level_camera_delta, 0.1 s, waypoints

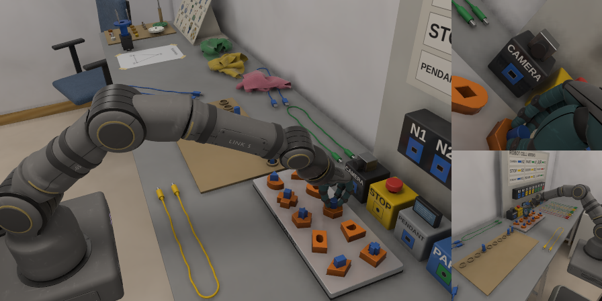R 194 584 630, 1 100 2, 94 -2 35, 10, tips 13 28 105, 20 49 105, 6 51 105. Base. Camera 635, -4 56 82, 100 7 0

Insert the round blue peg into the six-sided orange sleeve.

R500500500500500501490t500499500i500499500m500499500 B500500500
